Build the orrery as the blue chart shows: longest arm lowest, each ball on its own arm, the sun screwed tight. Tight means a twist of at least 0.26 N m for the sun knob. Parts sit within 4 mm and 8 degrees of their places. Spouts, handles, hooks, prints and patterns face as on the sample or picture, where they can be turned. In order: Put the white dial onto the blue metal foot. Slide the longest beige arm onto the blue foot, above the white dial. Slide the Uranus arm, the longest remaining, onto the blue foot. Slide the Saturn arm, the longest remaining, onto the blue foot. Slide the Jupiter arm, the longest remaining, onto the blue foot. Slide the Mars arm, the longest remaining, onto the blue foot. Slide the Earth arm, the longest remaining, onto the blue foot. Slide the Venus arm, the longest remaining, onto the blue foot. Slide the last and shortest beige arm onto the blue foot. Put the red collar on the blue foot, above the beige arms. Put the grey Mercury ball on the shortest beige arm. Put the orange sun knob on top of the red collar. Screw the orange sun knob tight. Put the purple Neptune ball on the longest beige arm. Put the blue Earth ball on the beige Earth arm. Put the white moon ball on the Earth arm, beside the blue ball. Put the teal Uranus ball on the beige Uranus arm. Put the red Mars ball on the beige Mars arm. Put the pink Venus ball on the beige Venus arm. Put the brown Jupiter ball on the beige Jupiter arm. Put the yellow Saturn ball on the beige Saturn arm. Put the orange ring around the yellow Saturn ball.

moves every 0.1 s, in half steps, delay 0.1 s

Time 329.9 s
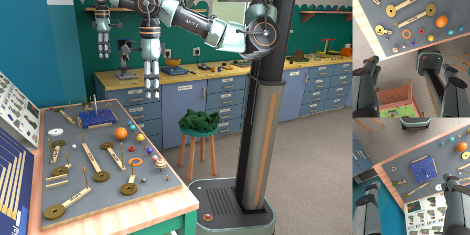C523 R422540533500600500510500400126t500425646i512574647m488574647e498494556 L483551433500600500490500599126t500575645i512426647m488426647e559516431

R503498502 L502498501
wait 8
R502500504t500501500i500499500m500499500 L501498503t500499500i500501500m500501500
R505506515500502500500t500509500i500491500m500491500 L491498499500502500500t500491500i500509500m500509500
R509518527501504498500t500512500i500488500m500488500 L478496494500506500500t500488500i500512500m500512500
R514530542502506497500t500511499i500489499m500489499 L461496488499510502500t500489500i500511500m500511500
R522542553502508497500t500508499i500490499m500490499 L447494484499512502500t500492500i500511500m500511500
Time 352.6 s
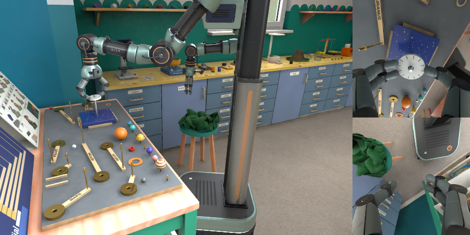C523 R522606612500600503478503403059t500461646i512538646m488538646e600532605 L410587512500600500576500565047t500533632i512468632m488469632e489535500

L503566499
L503564499
L503556499
L503540499
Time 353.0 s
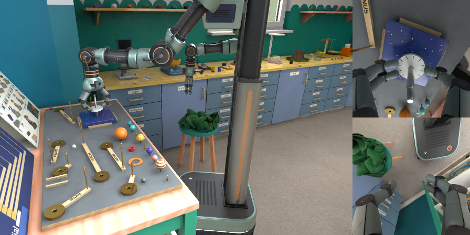C523 R522606612500600503478503403059t500461646i512538646m488538646e600532605 L411601512500600500576500565047t500533632i512468632m488469632e489535500

L503522499
L503508499
hold
hold
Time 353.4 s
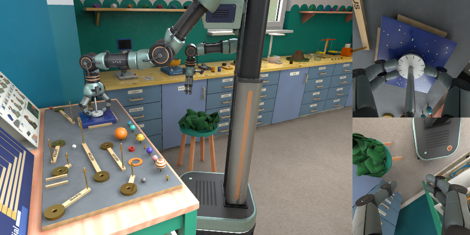C523 R522606612500600503478503403059t500461646i512538646m488538646e600532605 L411605512500600500576500565047t500533632i512468632m488469632e488534499

Lt500497499i500503499m500503499
Lt500501500i500501500m500501500
Lt500502502i500499502m500498502
Lt500502503i500498504m500498504
Lt500501502i500498503m500498503
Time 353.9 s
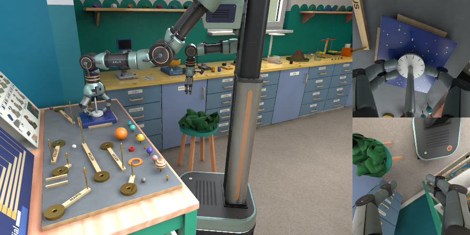C523 R522606612500600503478503403059t500461646i512538646m488538646e600532605 L411605512500600500576500565051t500535634i512467634m488467634e488534499

Li500498501m500498501
L500494500t500500499
L500486500t500501499
L502476497t500502500i500499500m500499500
L504472493
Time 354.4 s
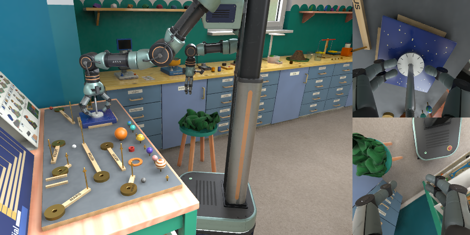C523 R522606612500600503478503403059t500461646i512538646m488538646e600532605 L411604512500600500576500565053t500536634i512465635m488465635e488534499

L509468477500502500500
L515464456500506500500
L523460432500508500500t500498498
L528456412500510500500t500496498i500502499m500502499
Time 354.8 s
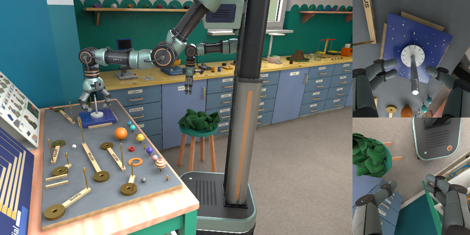C523 R522606612500600503478503403059t500461646i512538646m488538646e600532605 L412598507500600500577500564055t500537635i512465635m488465635e491537497

L532456402500510500500t500498498i500502497m500502497
L535456397500510500500t500499500i500501500m500502500
L534460399500512500500t500496499i500503500m500503500
L535462397500512500500t500500499i500500499m500500499
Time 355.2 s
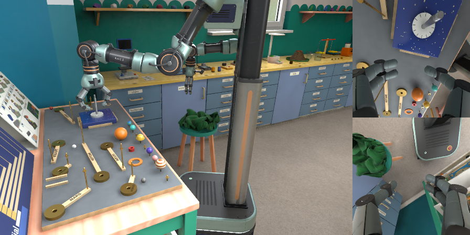C523 R522606612500600503478503403059t500461646i512538646m488538646e600532605 L418589489499600500581500558051t500534633i512467634m488467634e497541483

L534464399501512498500t500500501i500501499m500501499
L536466395501512498500t500498500i500503498m500503498
L536472395500510500500t500501499i500499499m500499499
L535476393498510499500
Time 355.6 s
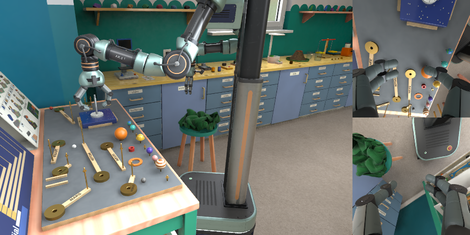C523 R522606612500600503477503403059t500461646i512538646m488538646e600532605 L425582468500600501586500551047t500533633i512468633m488468633e502540463

L535480397500512500500
L536482395500512500500
L538486392500512500500
L536492395500512500500
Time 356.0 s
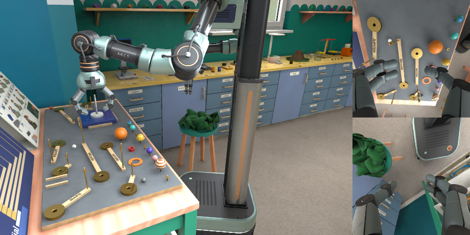C523 R522606612500600503478503403059t500461646i512538646m488538646e600532605 L433578443500600500590500543050t500534631i512467632m488467632e512529437

L536496391500512500500
L537498394500512500500
L536506395500510500500
L535518397500510500500
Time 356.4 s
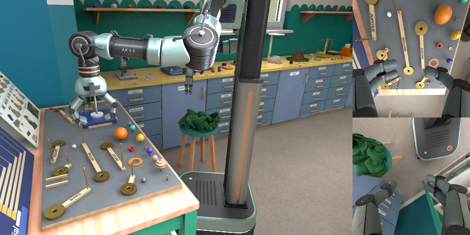C523 R522606612500600504478503403059t500461646i512538646m488538646e600532605 L439578424500600500593500536050t500534631i512467632m488467632e518519424

L530542413500510500500
L523568432499508502500
L516588458
L507588481498502499500
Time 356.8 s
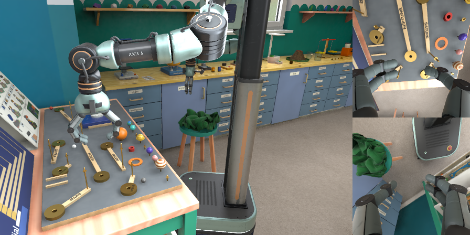C523 R522606612500600504477503403059t500461646i512538646m488538646e600532605 L445588404500600501596500529050t500534631i512467632m488467632e521516422

L502572497498502499500
L500550504
L501526503
L502512501
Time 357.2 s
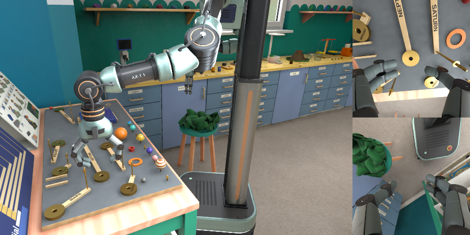C523 R522606612500600504478503403059t500461646i512538646m488538646e600532605 L446601403500600501596500529050t500534631i512467632m488467632e518522427

L502504501
L501502503
hold
hold
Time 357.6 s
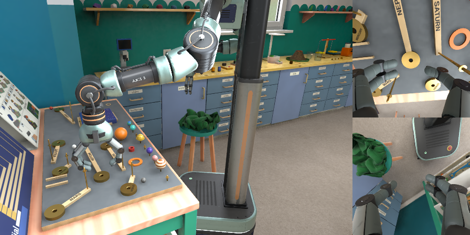C523 R522606612500600504478504403059t500461646i512538646m488538646e600532605 L446604403500600500596500529050t500534631i512467632m488467632e518523428

hold
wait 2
L502496504
hold
hold
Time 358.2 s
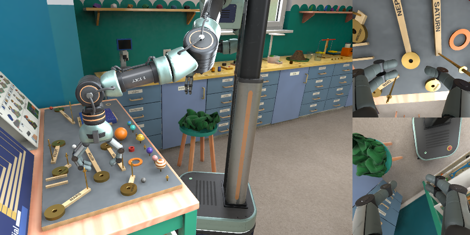C523 R522606612500600504477503403059t500461646i512538646m488538646e600532605 L446604403500600500596500529050t500534631i512467632m488467632e518523428

hold
L501508503
L499522502
L499538502
L500542500
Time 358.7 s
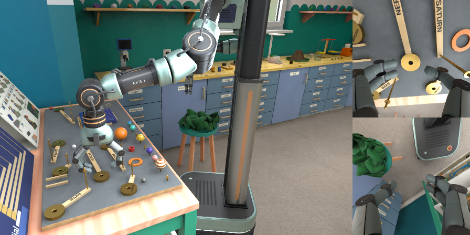C523 R522606612500600504477503403059t500461646i512538646m488538646e600532605 L446607403500600500596500529050t500534631i512467632m488467632e517524429

L501534503
L501522503t500496498i500504498m500504498
L502510501t500488498i500512498m500512498
hold
